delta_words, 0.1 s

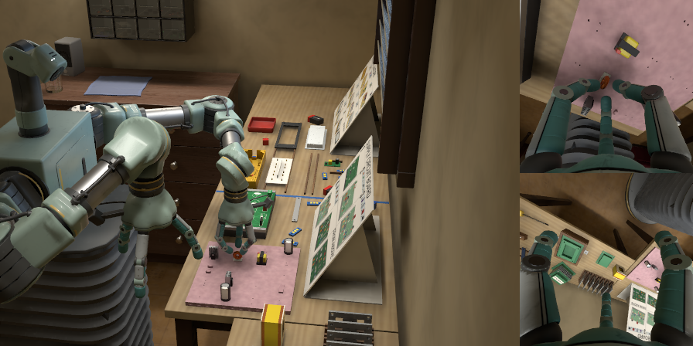R -193 667 952, 0 100 0, 14 0 99, 142, tips 0 -82 147, 71 41 147, -71 41 147. L -64 940 1410, 0 100 0, 79 0 -61, 22, tips 0 19 146, 17 -10 147, -16 -10 146. Base. Camera 984, 0 46 89, 100 0 0

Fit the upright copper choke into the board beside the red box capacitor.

R away 1 tipaway 0 L down 1 near 1 tipaway 0 close 1t500500500i500500500m500500500 B500500500
